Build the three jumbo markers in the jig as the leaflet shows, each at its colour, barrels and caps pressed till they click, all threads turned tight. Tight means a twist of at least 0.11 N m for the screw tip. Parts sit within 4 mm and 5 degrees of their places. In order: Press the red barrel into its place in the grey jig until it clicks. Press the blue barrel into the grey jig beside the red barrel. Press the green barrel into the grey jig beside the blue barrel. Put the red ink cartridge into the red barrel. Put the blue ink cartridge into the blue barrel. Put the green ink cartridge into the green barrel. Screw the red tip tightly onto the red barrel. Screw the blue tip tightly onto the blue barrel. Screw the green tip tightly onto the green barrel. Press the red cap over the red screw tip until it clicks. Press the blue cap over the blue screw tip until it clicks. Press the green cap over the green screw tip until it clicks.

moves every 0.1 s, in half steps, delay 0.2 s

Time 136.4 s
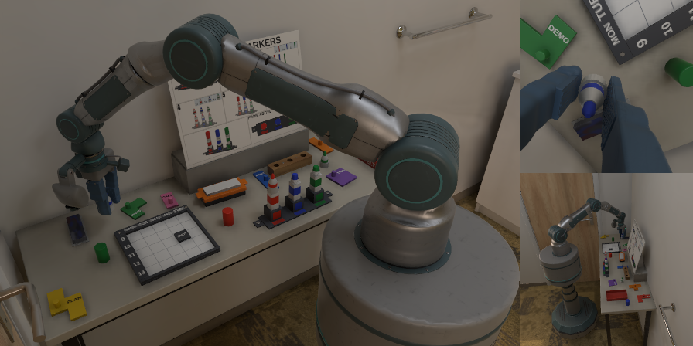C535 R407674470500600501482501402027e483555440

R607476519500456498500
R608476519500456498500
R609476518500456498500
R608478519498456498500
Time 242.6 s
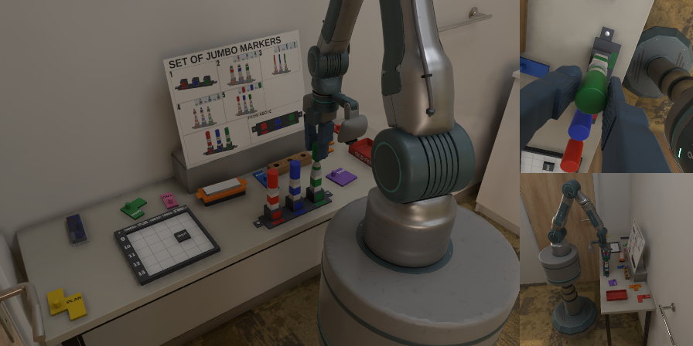C535 R539657497500600500555500416027e553510452

R499510497
R501510498
R499510497
R499510497
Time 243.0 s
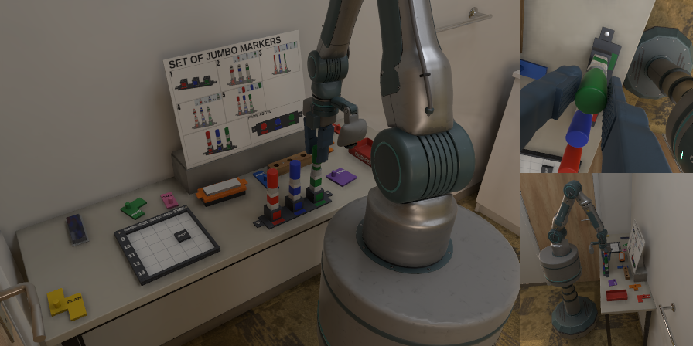C535 R539659497500600500555500416027e553511454

R499508497
R501508498
R501510498
R499512497
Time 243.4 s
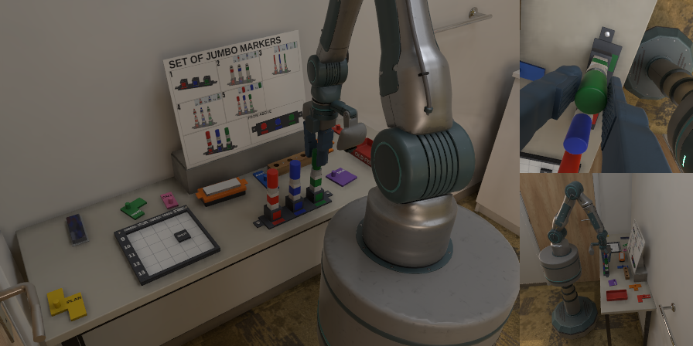C535 R539661497500600500555500416027e552513456

R499510497
R501508496
R502506497
R502508497
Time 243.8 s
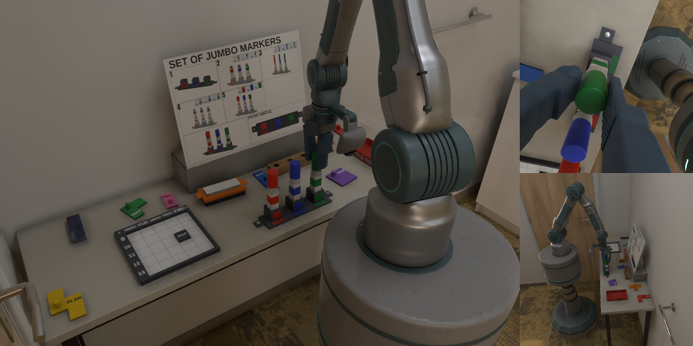C535 R539664497500600500555500416027e551514458

R501512498
R501514498
R501516498
R501518498
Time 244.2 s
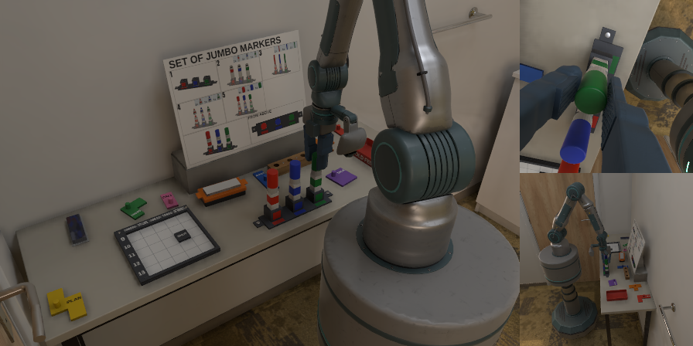C535 R539664497499600501555501416027e551514459

R501498498500500500500
hold
hold
hold
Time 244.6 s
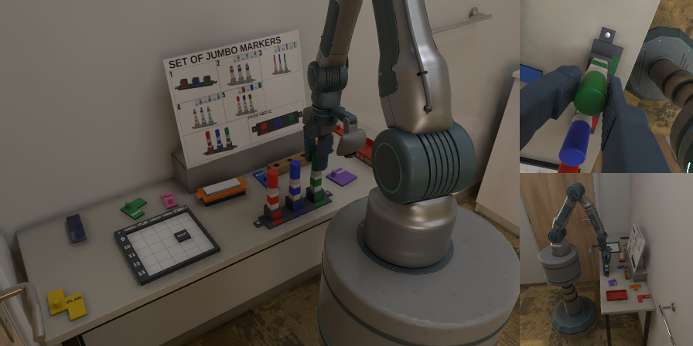C535 R539664497500600500555500416027e551514459

hold
hold
R499494497501500498500
hold
hold
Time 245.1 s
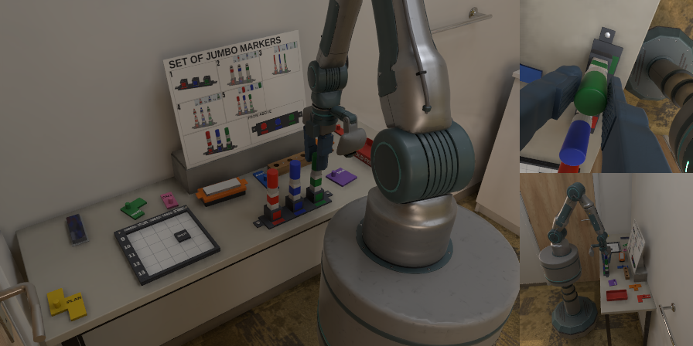C535 R539664497500600500555500417027e551514459

hold
R499498497
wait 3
R501496498500500500511
hold
hold
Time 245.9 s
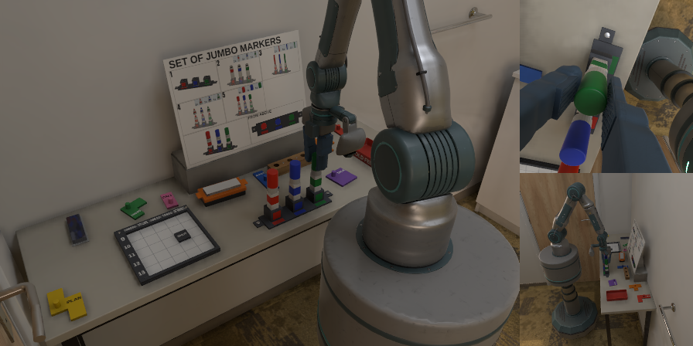C535 R539664497500600500555500416027e551514459

R499496497
hold
hold
R502490494
R503478492
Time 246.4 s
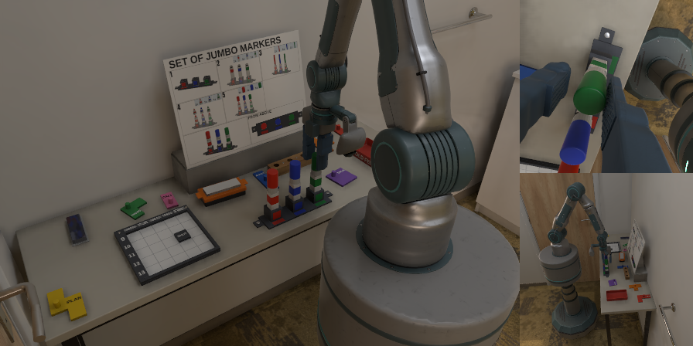C535 R539664497500600500555500416038e551514458

R504456493
R503438495
R505424489
R510420480500500500522
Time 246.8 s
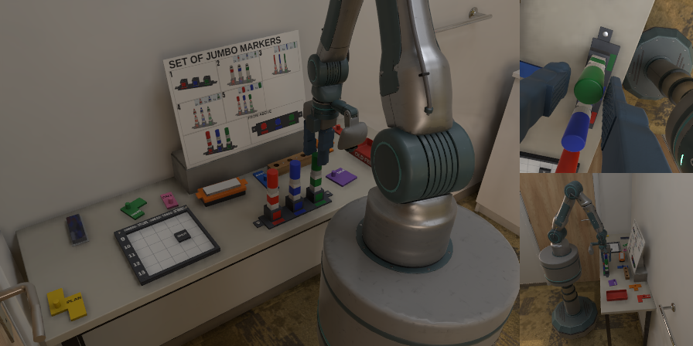C535 R539657496500600500555500416038e553510451

R518430469
R523448465
R518470469
R510484480
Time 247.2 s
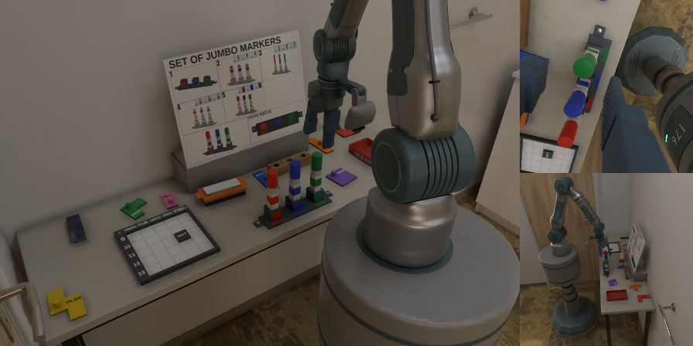C535 R542643491500600501555501416060e559503437

R504492491
hold
hold
hold
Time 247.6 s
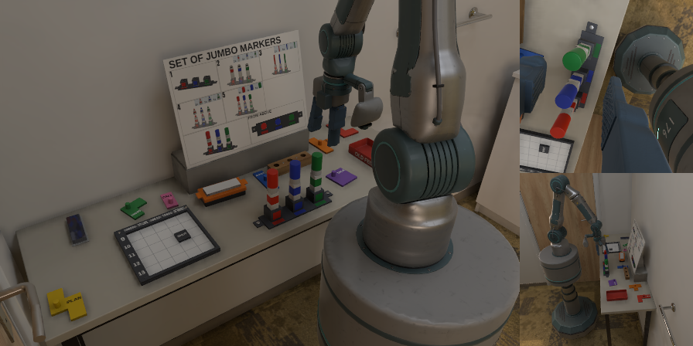C535 R544641489500600500555500416060e560502433

hold
hold
hold
hold
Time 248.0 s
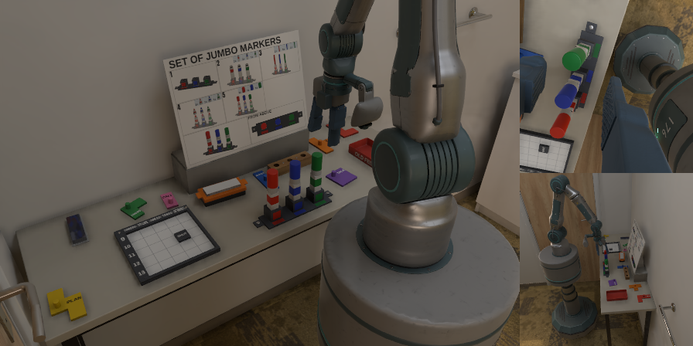C535 R544641489500600500555500416060e560502433

hold
hold
